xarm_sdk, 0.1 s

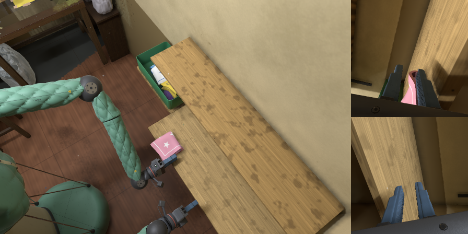R 728 -470 864, 95 4 -31, 31 1 95, 20. L 779 -226 821, 100 0 0, 0 -5 -100, 24. Base. Camera 595 -554 2079, 23 37 -90, 83 -55 -2
right.set_servo_cartesian([727.5, -469.9, 864.4, 108.3, -0.1, 92.2])
right.set_gripper_position(158)
left.set_servo_cartesian([779.0, -225.9, 821.4, -89.9, -3.1, -90.0])
left.set_gripper_position(186)
base.move(0.0, 0.0, 0.0)

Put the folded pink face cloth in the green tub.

right.set_servo_cartesian([727.5, -470.0, 864.4, 108.3, -0.1, 92.2])
left.set_servo_cartesian([778.5, -236.6, 821.6, -89.8, -3.1, -90.0])
